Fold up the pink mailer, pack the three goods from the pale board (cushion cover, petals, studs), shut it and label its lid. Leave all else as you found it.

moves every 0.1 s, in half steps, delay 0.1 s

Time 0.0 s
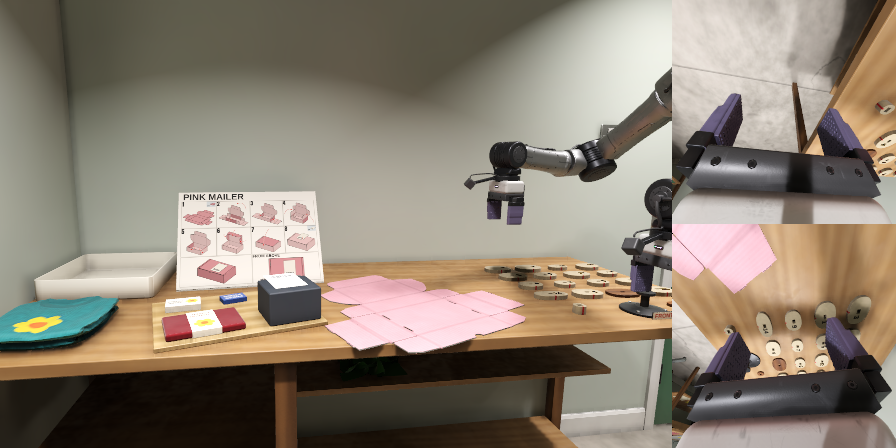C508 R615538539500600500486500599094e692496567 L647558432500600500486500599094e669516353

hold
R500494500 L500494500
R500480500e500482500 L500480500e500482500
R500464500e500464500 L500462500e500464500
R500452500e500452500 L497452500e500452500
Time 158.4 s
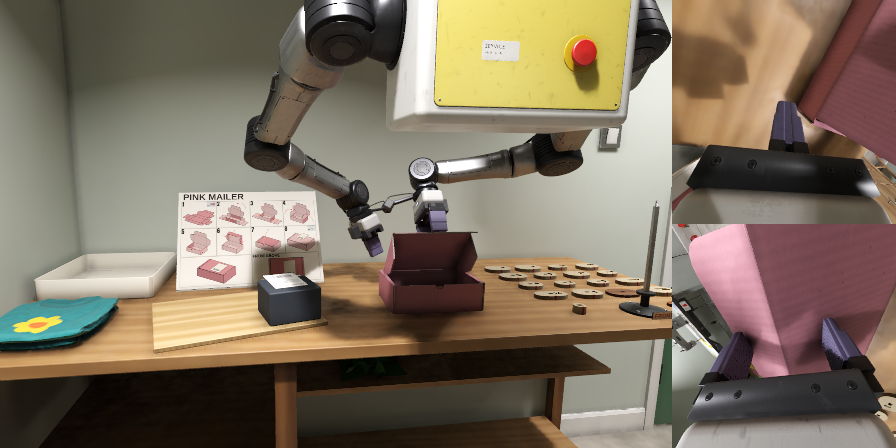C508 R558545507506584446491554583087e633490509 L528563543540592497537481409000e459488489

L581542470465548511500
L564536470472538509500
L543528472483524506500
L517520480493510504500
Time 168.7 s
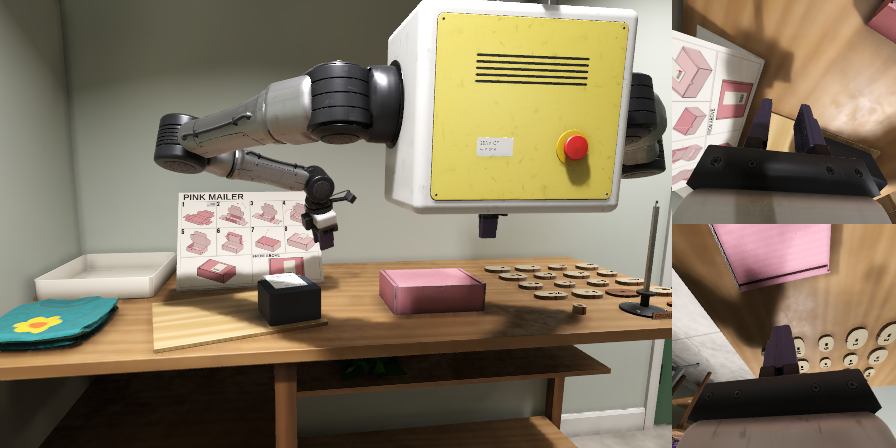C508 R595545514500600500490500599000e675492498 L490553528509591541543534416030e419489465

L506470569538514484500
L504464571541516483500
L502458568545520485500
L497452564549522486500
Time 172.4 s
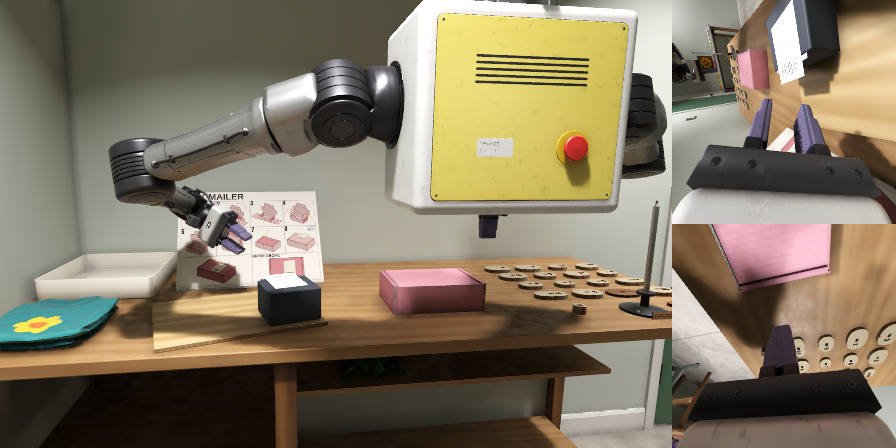C508 R595545514500600500490500599000e675493498 L441549506582552477450585514030e410502438

L525556494488500458500
L530566492486500448500
L528562491486500451500
L527548492489500459500
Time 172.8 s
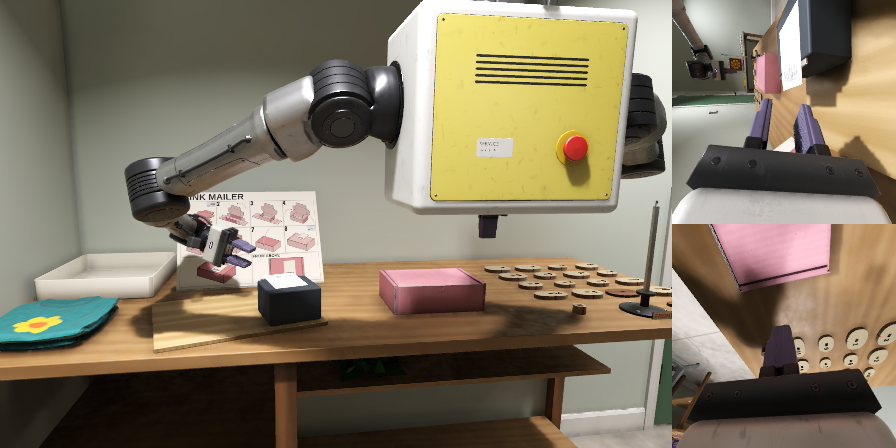C508 R595545514500600500490500599000e675493498 L444557505591532474469595509030e416513444

L530530492492500468500
L537518491494500478500
L541508489495500487500
L541504489
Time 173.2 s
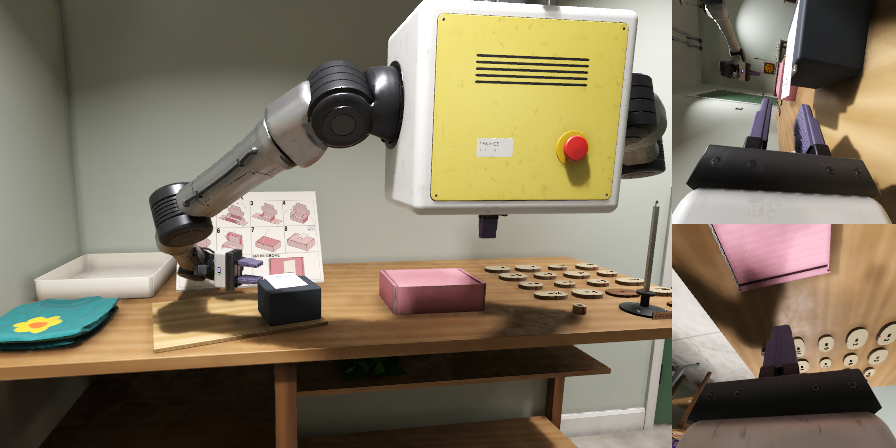C508 R595545514500600500490500599000e675493498 L451566503596502473498600501030e423523447

L532502489
L524500492500500500470
L514498497
hold
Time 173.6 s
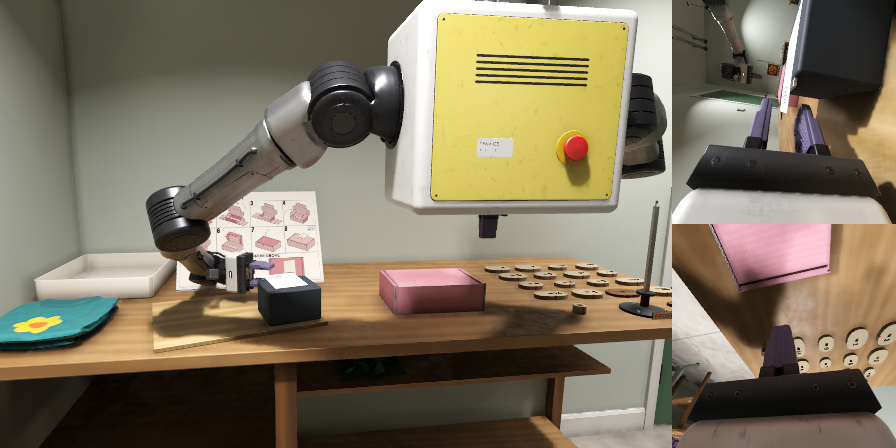C508 R595545514500600500490500599000e675493498 L458567501596500473500600500030e423524444

hold
L497500500
hold
hold
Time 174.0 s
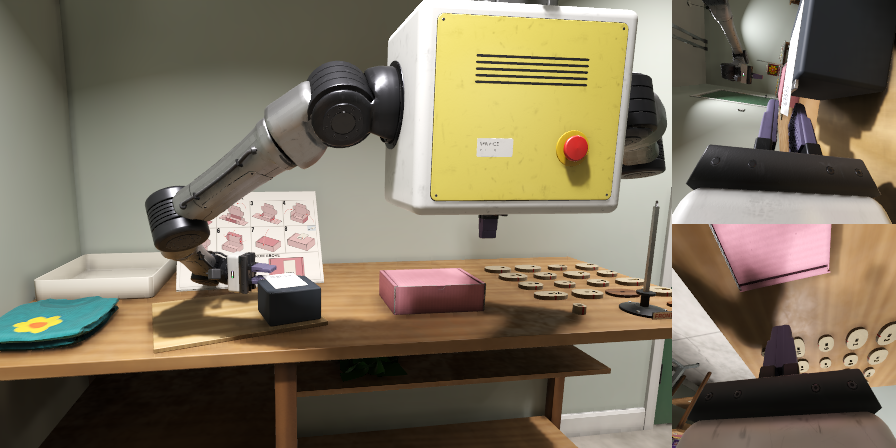C508 R595545514500600500490500599000e675493498 L459567501596500473500600500017e423524444

hold
hold
hold
L496484510501500501500
L492462520502500504500
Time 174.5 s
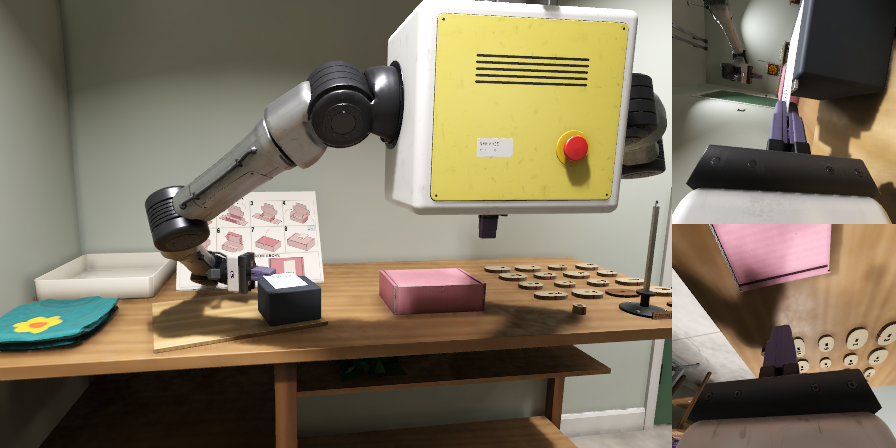C508 R595545514500600500490500599000e675493498 L459567501596500473500600500000e423524444

L484434534503500506500
L483418539502500507500
L487408531503500508500
L492402517502500510500
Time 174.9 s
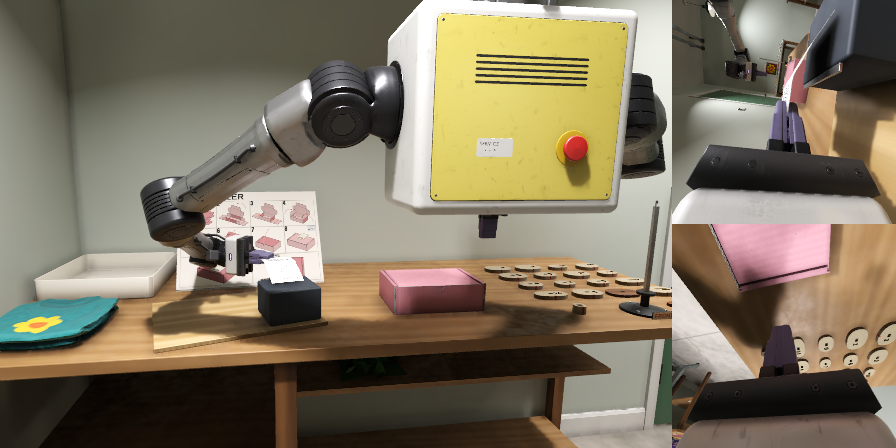C508 R595545514500600500490500599000e675493498 L457555507596504473497600501000e420519445

L497400503503500511500
L503400491503500511500
L505400486503500511500
L507404487502500510500
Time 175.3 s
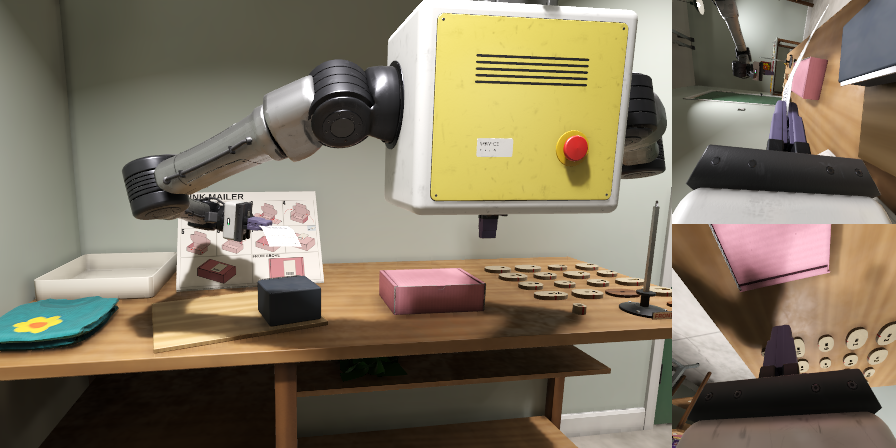C508 R595545514500600500490500599000e675493498 L456535508595512473489599503000e413508441

L504420490502500507500
L504442493503500506500
L501470496
hold
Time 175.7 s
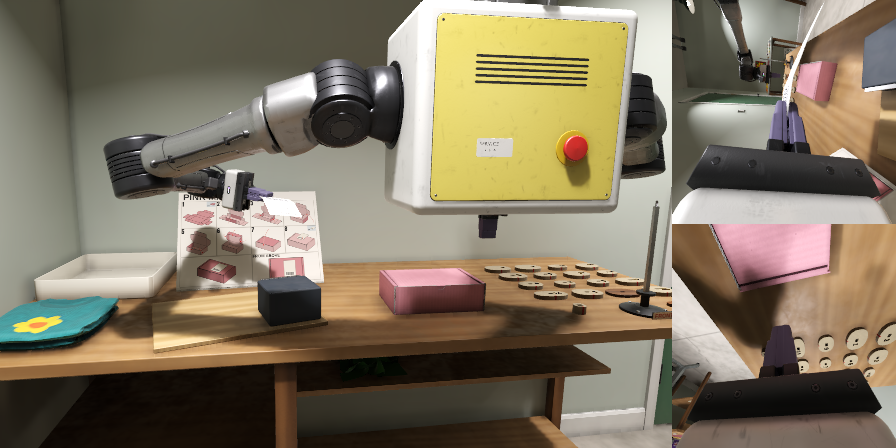C508 R595545514500600500490500599000e675493498 L457518506595518473482598505000e409500437

L500500500
hold
L500500500
B500495504
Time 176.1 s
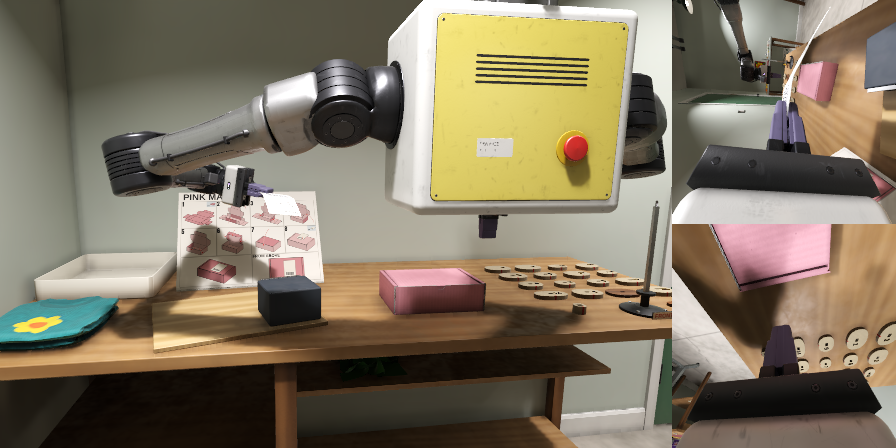C508 R595545514500600500490500599000e675493498 L457517505594519473482598505000e409499437

B500486511
B501474520
B501464527
B499454534
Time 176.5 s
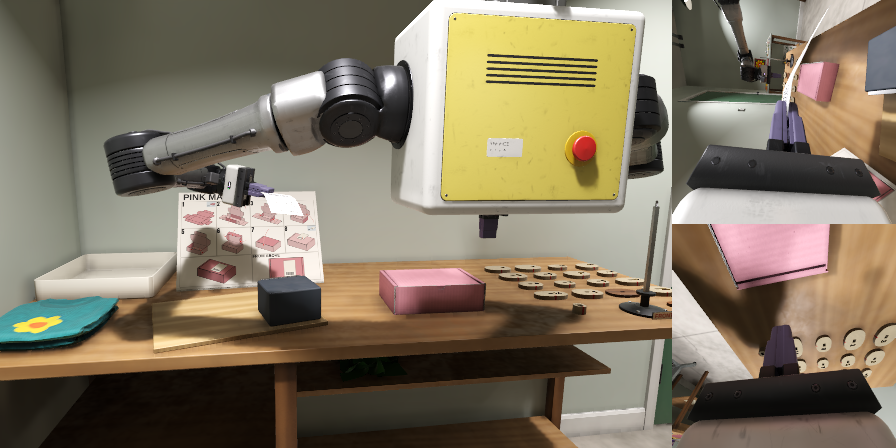C508 R596545515500600500487500599000e677493502 L459517503595519476482598505000e414499433

B498446540
B497439545
B494434549
B491431552
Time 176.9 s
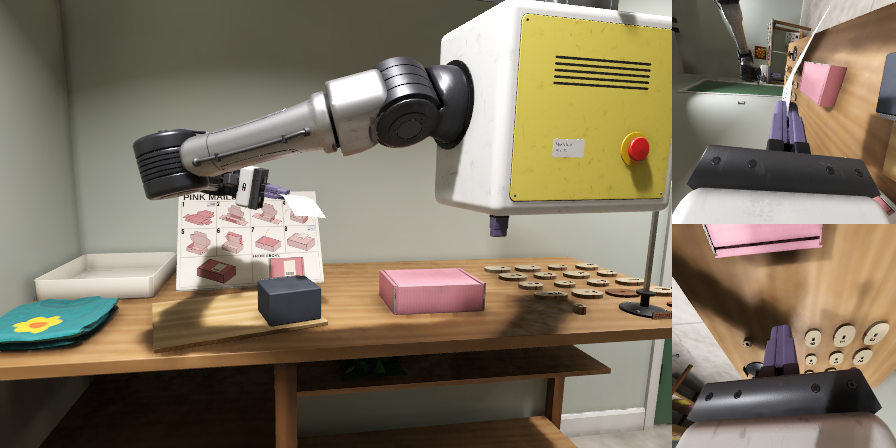C508 R605545521500600500478500598000e688493517 L469517496597519485482598503000e433499420

B489430554
B487430553
B484433551
B482438549
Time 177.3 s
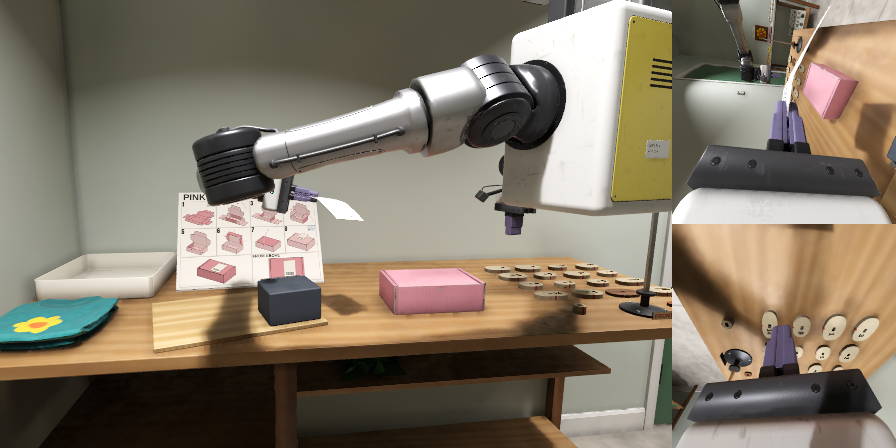C508 R618545527500600500463500593000e700493536 L487517482598519500481598500000e463499401

B482443545
B483451539
B484459533
B486469527
